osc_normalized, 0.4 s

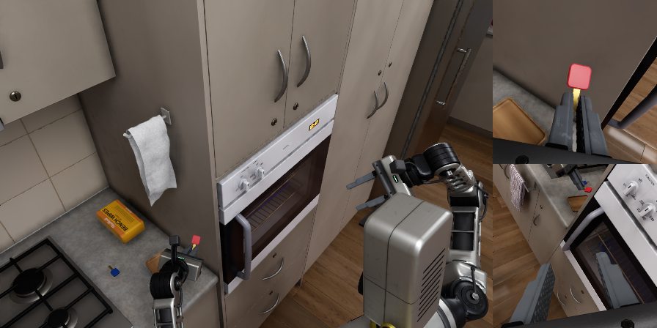R 325 -86 450, 36 67 -65, 86 2 51, 46. L 513 308 196, 69 -50 -52, -63 -77 -9, 6. Camera -146 426 1135, 68 -30 -67, -40 -92 0

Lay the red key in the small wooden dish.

[0.000, 0.000, 0.000, 0.000, 0.000, 0.000, 0.17, 0.255, 0.359, -0.368, -0.011, 0.194, 0.369, 1.00]
